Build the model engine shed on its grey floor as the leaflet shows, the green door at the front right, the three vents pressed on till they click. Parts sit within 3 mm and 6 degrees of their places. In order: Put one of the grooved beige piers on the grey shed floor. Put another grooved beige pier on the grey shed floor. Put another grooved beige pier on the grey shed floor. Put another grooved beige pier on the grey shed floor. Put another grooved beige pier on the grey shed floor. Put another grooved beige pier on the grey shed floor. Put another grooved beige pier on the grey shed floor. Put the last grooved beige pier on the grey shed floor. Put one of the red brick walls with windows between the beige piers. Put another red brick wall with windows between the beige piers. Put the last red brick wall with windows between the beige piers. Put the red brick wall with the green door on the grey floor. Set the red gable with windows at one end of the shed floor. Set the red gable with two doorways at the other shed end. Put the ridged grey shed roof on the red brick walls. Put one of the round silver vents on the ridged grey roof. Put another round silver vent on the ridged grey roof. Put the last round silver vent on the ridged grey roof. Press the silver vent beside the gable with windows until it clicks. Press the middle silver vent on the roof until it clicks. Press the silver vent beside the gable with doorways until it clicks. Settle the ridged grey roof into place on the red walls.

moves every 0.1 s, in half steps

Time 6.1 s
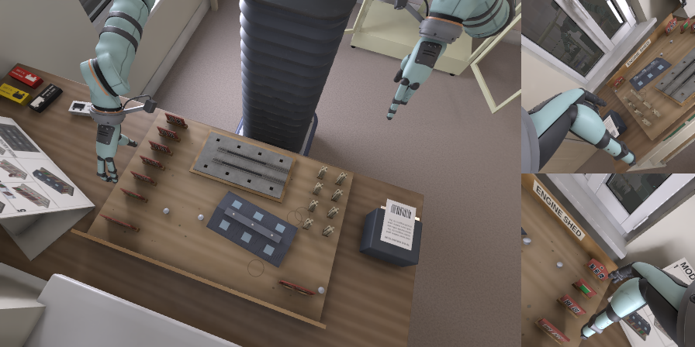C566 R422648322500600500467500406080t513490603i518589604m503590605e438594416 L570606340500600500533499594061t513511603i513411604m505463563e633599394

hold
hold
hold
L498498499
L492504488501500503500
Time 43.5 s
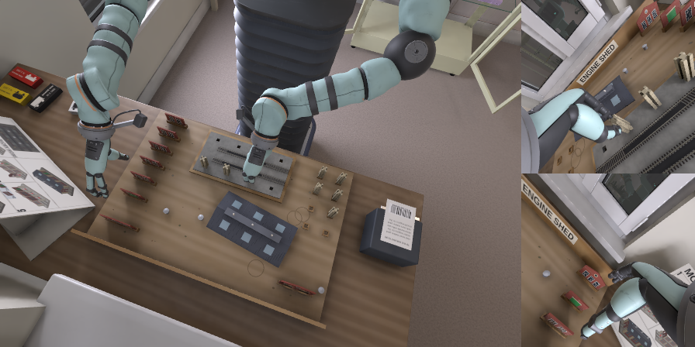C566 R418648312500600500467500406080t513490603i518589604m503590605e435594407 L498666320498600500531500595004t513474605i513452605m505462553e574594356

hold
hold
L502498501
hold
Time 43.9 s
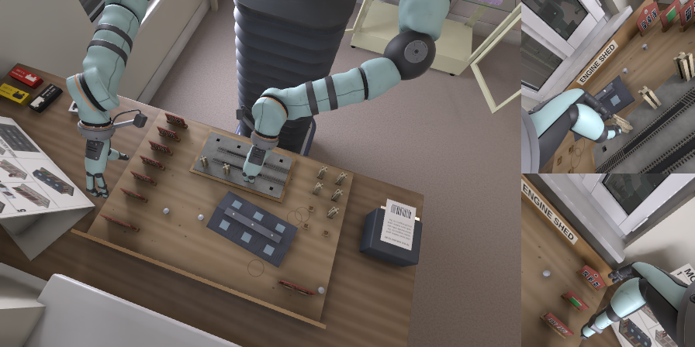C566 R418648312500600500467500406080t513490603i518589604m503590605e435594407 L498666321498600500531500595004t513474605i513452605m505462553e574594356

hold
Lt500493498i501506498
L501496503t500498499i500502499
Lt500501500i500499500
Lt500501500i500499500
L502496501t500502500i500498500
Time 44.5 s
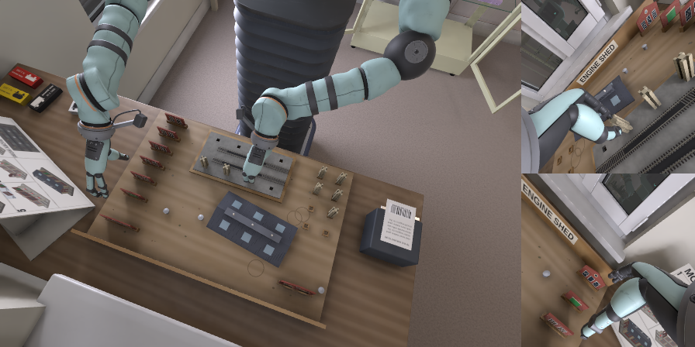C566 R418648312500600500467500406080t513490603i518589604m503590605e435594407 L498666321498600500531500595007t513475605i513450606m505462553e574594356

L502492501t501503500i500498500
L501472503t500506500i499493500m500500501
L504452501t500509500i500489500m500500502
L519458494t499506500m500501506e524480481
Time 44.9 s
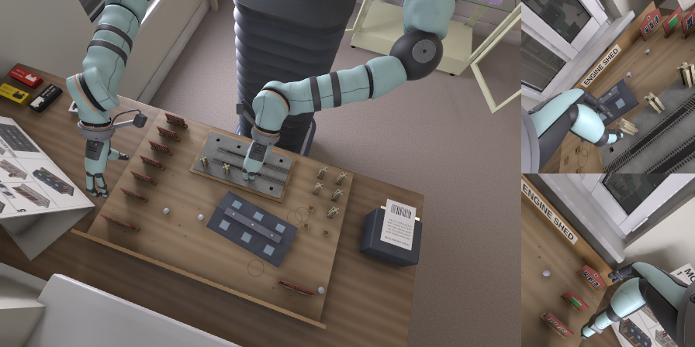C566 R418648312500600500467500406080t513490603i518589604m503590605e435594407 L498661321498600500531500595015t513481605i513444606m505462553e576592355

L539476487t500503500i500494500m500503505e536480484
L565488475500502500500m500501506e556482487
L588496464m500500505e573480489
L598498460498502499500e576478492
